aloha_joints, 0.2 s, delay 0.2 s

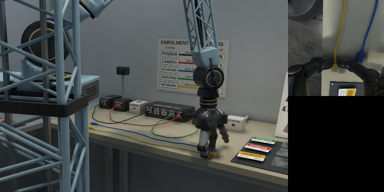R joints 68 43 1 125 -5 8 -46, 272 -490 7, 3 -6 -100, 96 -28 5, 8, tips 0 -19 157, 30 126 156, 0 12 159, -30 126 155. Torso joints 548. Camera -802 -481 419, 96 21 -19, 21 -98 2
[1.181, 0.748, 0.020, 2.175, -0.083, 0.147, -0.798, 0.05, 0.000, -0.019, 0.157, 0.030, 0.126, 0.156, 0.000, 0.012, 0.159, -0.030, 0.126, 0.155, 0.548]

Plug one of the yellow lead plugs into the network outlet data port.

[1.194, 0.670, 0.059, 2.164, -0.123, 0.237, -0.851, 0.00, 0.000, -0.002, 0.147, 0.030, 0.127, 0.156, 0.000, -0.014, 0.140, -0.030, 0.126, 0.155, 0.548]
